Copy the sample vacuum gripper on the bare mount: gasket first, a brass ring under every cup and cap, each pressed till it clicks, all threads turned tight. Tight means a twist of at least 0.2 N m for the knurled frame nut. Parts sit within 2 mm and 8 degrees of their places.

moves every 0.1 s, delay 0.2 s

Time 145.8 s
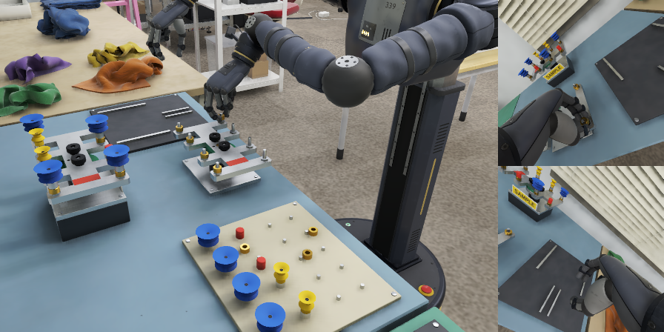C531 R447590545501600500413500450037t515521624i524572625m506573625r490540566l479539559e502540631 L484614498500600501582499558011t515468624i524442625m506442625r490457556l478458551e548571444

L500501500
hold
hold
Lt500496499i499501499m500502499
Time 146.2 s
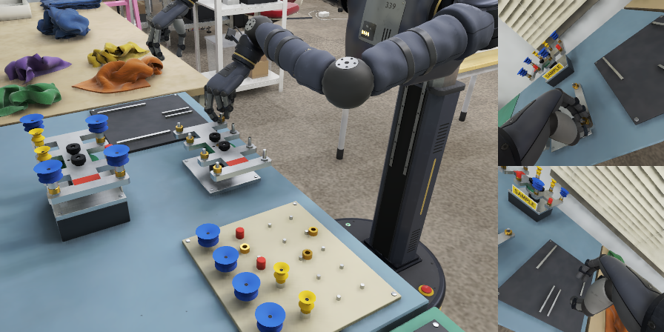C531 R447590545501600500413500450037t515521624i524572625m506573625r490540566l479539559e502540631 L484615498500600501582499558010t514467624i524442626m506442625r490457556l478458551e548572444

L500499499t500499500i500501500m500501500
L500498499t500501500i500499500m500499500
L500496500t500502500i500497500m500497500
L501489500t500503500i500496500m500496500
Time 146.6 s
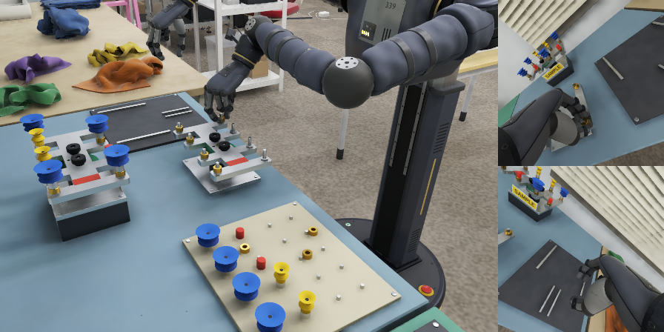C531 R447590545501600500413500450037t515521624i524572625m506573625r490540566l479539559e502540631 L484614498500600501582499558012t514469624i524441626m506442625r490457556l478458551e548572444

L502482497500501500500t500506500i500492500m500493500r500501502l500501501e499488495
L507478484500505500500t500504500m500494500r500502504l500502504
L513478471500509500500l501503504
L518486459500514500500t501500500r500501506l501501505
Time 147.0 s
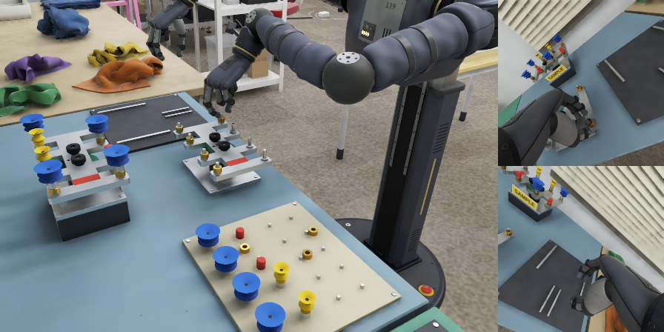C531 R447590545501600500413500450037t515521624i524572625m506573625r490540566l479539559e502540631 L485609497500600501583499556023t514473624i524435626m506436625r490458557l478459551e547569443

L521495454500519500500i499500500
L522501452500523500500m501499500r500500504l500500503e550497447
L522503453500525500500e555495451
L521503453500526500500r500500502l500500502
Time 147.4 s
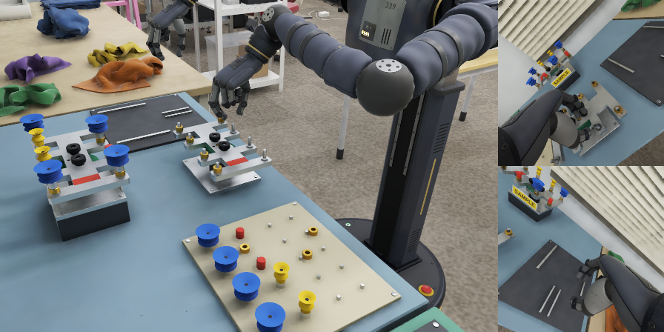C531 R447590545501600500413500450037t515521624i524572625m506573625r490540566l479539559e502540631 L492604479500600500594500535026t515474624i524433626m506433625r490459563l479460557e559567425

L520504454500527500500
L520504455500527500500
L520504457500527500500
L519505458500527500500
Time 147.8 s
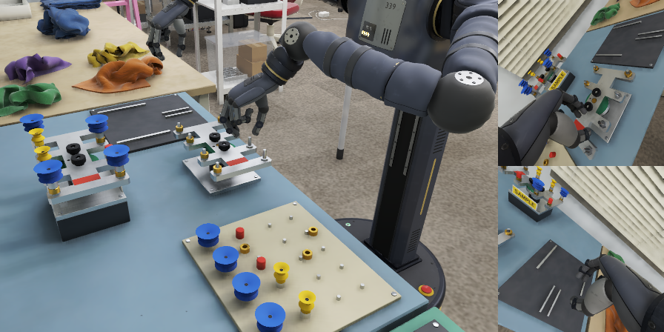C531 R447590545501600500413500450037t515521624i524572625m506573625r490540566l479539559e502540631 L501606459500600500600500496026t515474624i523433626m507433625r490459565l478460559e583565406

L518507458500527500500
L518508457500528500500
L518509457500528500500
L519510457500527500500
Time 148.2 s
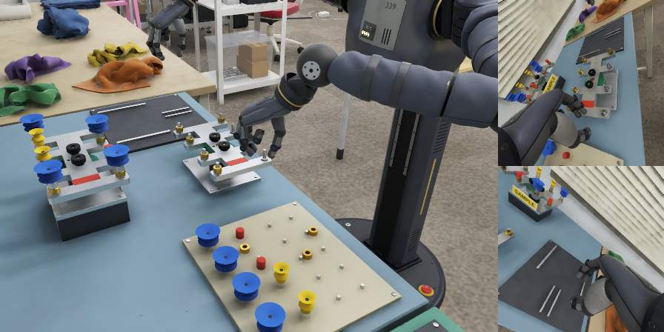C531 R447590545501600500413500450037t515521624i524572625m506573625r490540566l479539559e502540631 L509608440500600500590500457026t515474624i523433626m507433625r490459566l478460559e602564399

L519511457500527500500
L520511456500528500500e502501500
L520511454500527500500
L520512454499525500500
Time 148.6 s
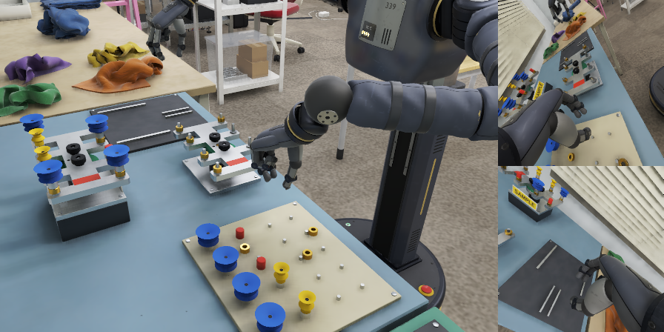C531 R447590545501600500413500450037t515521624i524572625m506573625r490540566l479539559e502540631 L517613421500600500566500425026t515474624i523433626m507433625r490459566l478460559e609566398

L519514457499522500500
L517516463500518500500
L513517471500514499500
L507517483499509499500
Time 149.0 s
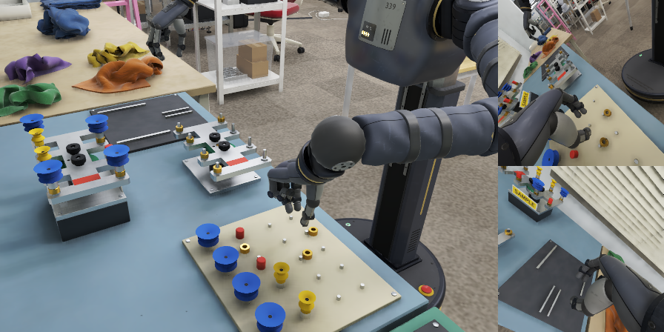C531 R447590545500600500413500450037t515521624i524572625m506573625r490540566l479539559e502540631 L525618402499600500537501407026t515474624i523433626m507433625r490459566l478460559e607567399

L503516493
L501510498499502500500
hold
hold
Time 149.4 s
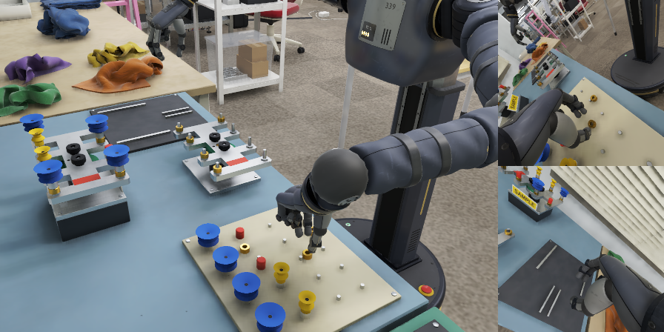C531 R447590545501600500413500450037t515521624i524572625m506573625r490540566l479539559e502540631 L528625395500600500526501404026t515474624i523433626m507433625r490459566l478460559e603569400

hold
hold
L501508500
L501516500499500499500
L501518500
